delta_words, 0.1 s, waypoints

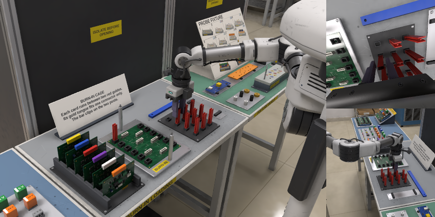R 90 671 1075, 0 100 -1, 65 1 76, 29. Base. Camera 737, 2 52 85, 100 -5 0

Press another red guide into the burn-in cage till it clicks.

R near 1 tipaway 0 close 29 B501500500
